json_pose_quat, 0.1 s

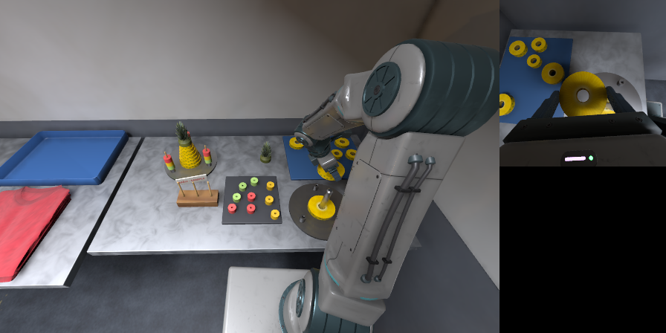R 492 -124 172, 12 -55 -82, -98 -21 0, 89. Base. Camera 2 153 715, 67 3 -75, 4 -100 0
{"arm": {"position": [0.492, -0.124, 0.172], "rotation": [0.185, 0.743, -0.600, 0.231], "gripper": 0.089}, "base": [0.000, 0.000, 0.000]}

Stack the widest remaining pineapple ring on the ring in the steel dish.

{"arm": {"position": [0.441, -0.116, 0.188], "rotation": [0.204, 0.700, -0.650, 0.215], "gripper": 0.080}}
